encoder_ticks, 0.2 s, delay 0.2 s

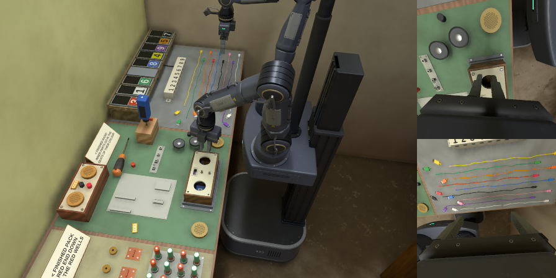R joints 21 -8 17 106 -18 81 -1, 322 -307 1093, 0 0 -100, 0 -100 0, 110. L joints 6 8 12 129 -29 49 -77, 319 215 930, 0 0 -100, -97 23 0, 20. Torso joints 495. Base. Camera 177 1069 1890, 10 -68 -72, -99 -17 2
2283,1953,2238,3258,1845,2966,2033,110,2115,2142,2182,3519,1715,2601,1171,20,495,0,0,2048

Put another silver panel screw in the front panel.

2283,1953,2238,3258,1845,2966,2034,110,2131,2293,2164,3327,1697,2634,1123,20,495,0,0,2048
